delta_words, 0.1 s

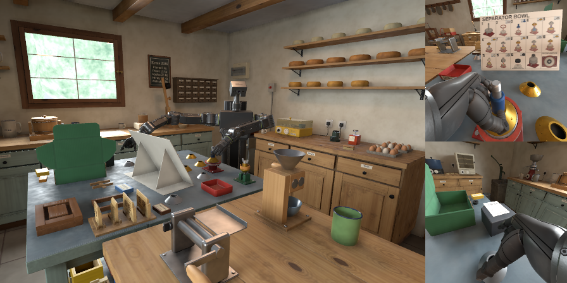R -551 386 1568, -11 81 -57, -98 0 19, 61, tips 12 -11 103, 13 89 104, 5 37 62, -9 33 56, -18 33 50. L 7 390 1491, -55 81 21, 36 0 93, 25, tips 14 -13 91, 13 -65 92, 5 -37 61, -8 -34 55, -18 -34 47. Base. Camera 491, 0 20 98, 100 -2 0

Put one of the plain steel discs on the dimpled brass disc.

R down 40 away 1 close 1t500500500i501500500m500500500r500500500l500500500 L right 1 up 52 away 1 tipaway 0 open 1t500500500i499500500m500500500r500499500l501501503 B500500500
